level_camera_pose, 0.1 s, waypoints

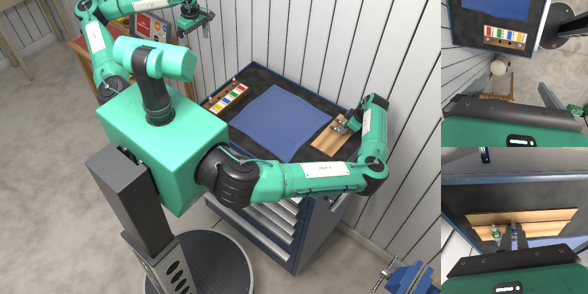R 422 1190 989, -35 91 23, -56 -1 -83, 11. L -161 891 1222, -1 100 0, -68 -1 -73, 110. Base. Camera 2175, -5 79 61, 100 7 0
R605798497465591523444499417011 L460723555499600500432499427110 B500500500

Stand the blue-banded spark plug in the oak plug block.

R605797497465591523445500416000 L460723555499600499432499427110
